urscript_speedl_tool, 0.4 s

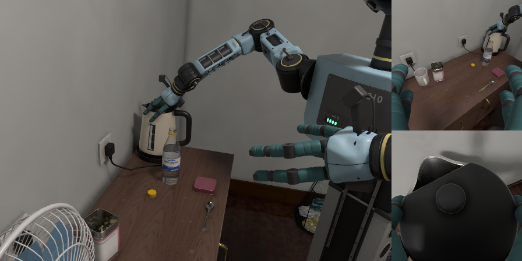R -107 483 1206, -49 80 33, 55 -1 83, 112, tips 19 -67 130, 19 71 128, -19 66 131, -19 -63 132. L 159 230 446, -64 36 68, 72 -1 69, 112, tips 19 66 131, 19 -66 131, -19 -66 131, -19 66 131. Camera 679, 3 42 91, 100 -8 0

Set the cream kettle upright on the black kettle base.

speedl(in_tool([-0.002, 0.000, 0.003, 0.00, 0.00, 0.00]), a=5) # right
rq_move(0) # right
set_thumb([0.000, -0.071, -0.023]) # right
set_index([0.000, 0.097, -0.030]) # right
set_middle([0.000, 0.100, -0.023]) # right
set_ring([0.000, -0.104, -0.020]) # right
speedl(in_tool([0.000, 0.000, 0.000, 0.00, 0.00, 0.00]), a=5) # left
rq_move(0) # left
set_thumb([0.000, 0.000, 0.000]) # left
set_index([0.000, 0.000, 0.000]) # left
set_middle([0.000, 0.000, 0.000]) # left
set_ring([0.000, 0.000, 0.000]) # left
